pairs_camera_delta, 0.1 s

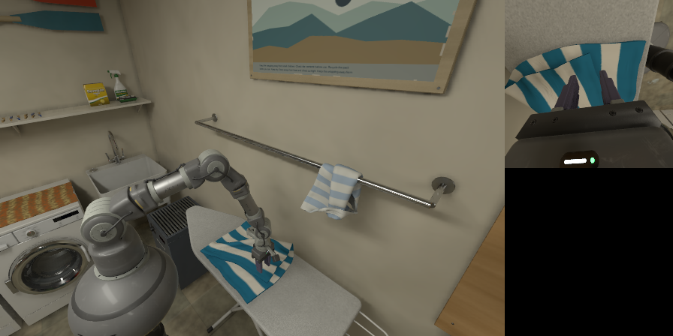R 50 440 1013, 4 89 46, -72 35 -61, 40. Camera 1831, -3 -89 -46

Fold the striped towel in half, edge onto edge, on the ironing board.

position x=+6 y=+28 z=+12 rotation rx=+1.0 ry=-5.2 rz=-3.8
